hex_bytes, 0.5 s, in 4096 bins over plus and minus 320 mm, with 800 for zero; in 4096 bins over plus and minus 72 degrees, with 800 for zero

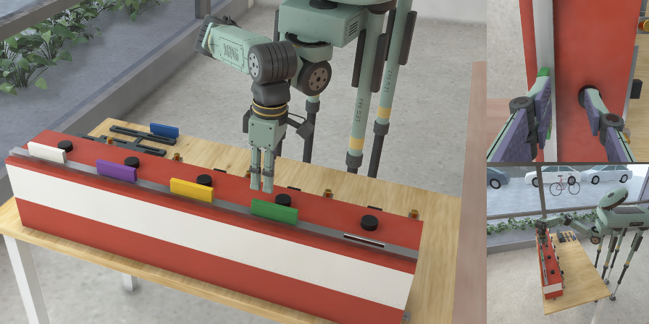R 59 633 878, 0 100 0, 36 0 93, 34. Base. Camera 1679, 1 56 83, 100 -2 0

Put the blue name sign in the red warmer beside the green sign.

A58A358E27FE8007F3B80800800800
